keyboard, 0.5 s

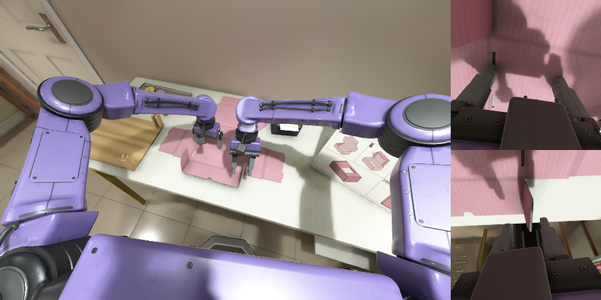R 58 529 268, -6 89 -45, 100 2 -9, 44. L -73 603 441, 0 100 0, 96 0 -29, 94. Base. Head 7 56. Camera 618, 0 83 56, 100 0 0

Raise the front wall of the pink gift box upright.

R> a46 r16 s17 i8 q19 j1 z6
